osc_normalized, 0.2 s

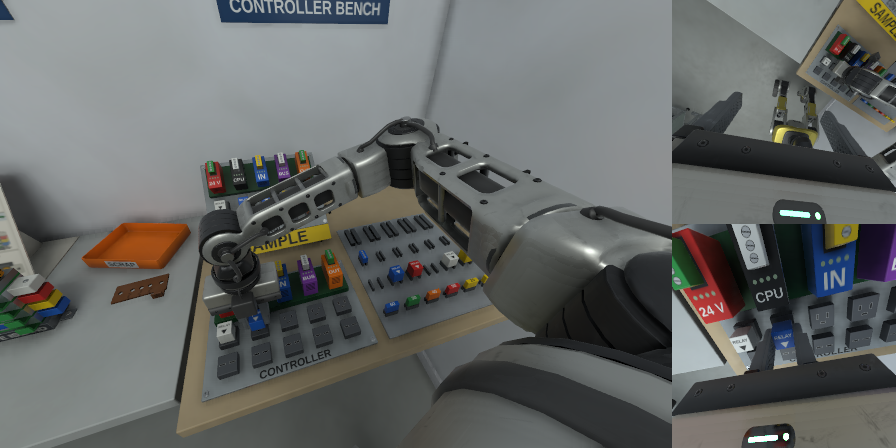R 397 -69 47, 0 0 -100, -31 -95 0, 25. L 364 174 472, 0 0 -100, 0 -100 0, 110. Base. Head -36 38. Camera 110 -50 473, 64 -46 -62, -58 -81 0

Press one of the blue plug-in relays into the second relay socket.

[-0.001, 0.000, -0.066, 0.000, 0.000, 0.000, 1.00, 0.000, 0.000, 0.000, 0.000, 0.000, 0.000, -1.00, 0.000, 0.000, 0.000, 0.000, 0.000]
